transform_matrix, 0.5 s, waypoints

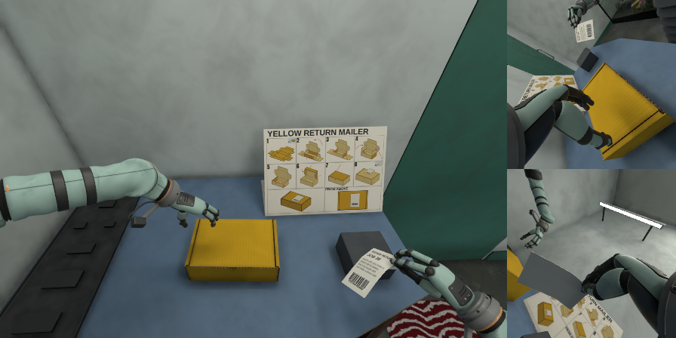R 371 -296 998, 74 49 -47, 29 39 87, 0, tips 14 36 104, 18 43 105, 3 44 104. L 503 143 955, 14 0 -99, -8 100 -1, 59, tips 13 -4 105, 17 -75 105, 3 -76 106. Base. Head 0 35. Camera 113 0 1450, 78 0 -63, 0 -100 0
right matrix: -0.612 0.289 0.736 0.371 0.777 0.394 0.491 -0.296 -0.148 0.872 -0.466 0.998; gripper: 0.000; thumb: 0.014 0.036 0.104; index: 0.018 0.043 0.105; middle: 0.003 0.044 0.104
left matrix: -0.987 -0.078 0.142 0.503 -0.078 0.997 0.003 0.143 -0.142 -0.008 -0.990 0.955; gripper: 0.059; thumb: 0.013 -0.004 0.105; index: 0.017 -0.075 0.105; middle: 0.003 -0.076 0.106
base: 0.000 0.000 0.000
head: 0.002 0.612

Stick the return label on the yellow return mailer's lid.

right matrix: -0.801 0.253 0.543 0.422 0.599 0.362 0.714 -0.219 -0.016 0.897 -0.442 1.019; thumb: 0.019 0.067 0.085; index: 0.015 0.020 0.091; middle: 0.004 0.036 0.101
